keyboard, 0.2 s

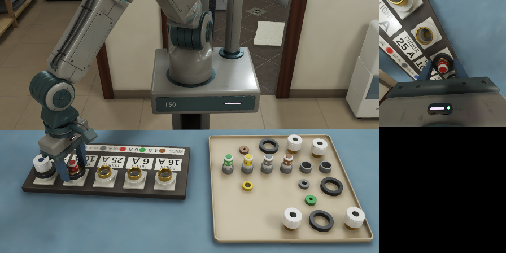R -288 653 636, -1 100 0, -48 -1 -88, 51. Base. Camera 710, -1 64 77, 100 1 0

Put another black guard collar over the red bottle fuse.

> a1 f1 w1 z10
